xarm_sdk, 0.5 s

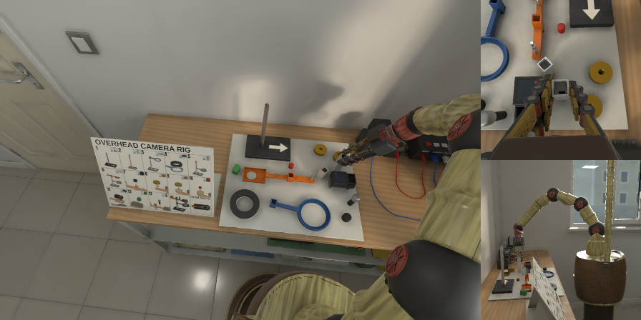R 639 14 939, -15 51 -85, 96 29 0, 24. Camera 43 215 1729, 48 19 -86, 36 -93 0
arm.set_servo_cartesian([639.4, 14.2, 939.1, 179.9, -31.9, 107.0])
arm.set_gripper_position(156)

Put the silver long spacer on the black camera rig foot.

arm.set_servo_cartesian([638.7, 23.6, 1002.8, 179.9, -31.9, 107.1])
arm.set_gripper_position(78)
